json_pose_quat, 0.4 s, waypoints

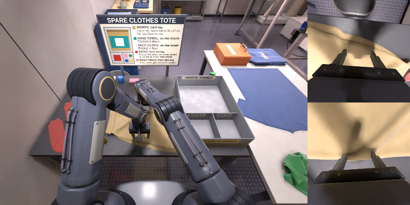R 625 68 46, 0 0 -100, -1 100 0, 75. L 431 76 47, 0 0 -100, -1 100 0, 74. Base. Head 0 49. Camera 52 1 784, 66 0 -75, 0 -100 0
{"right": {"position": [0.625, 0.068, 0.046], "rotation": [0.001, 0.003, -1.000, 0.000], "gripper": 0.075}, "left": {"position": [0.431, 0.076, 0.047], "rotation": [0.001, 0.003, -1.000, -0.001], "gripper": 0.074}, "base": [0.000, 0.000, 0.000], "head": [0.001, 0.850]}

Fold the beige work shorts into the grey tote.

{"right": {"position": [0.625, 0.073, 0.022], "rotation": [0.000, 0.003, -1.000, -0.001]}, "left": {"position": [0.431, 0.072, 0.022], "rotation": [0.000, 0.002, -1.000, 0.000]}, "head": [0.002, 0.848]}
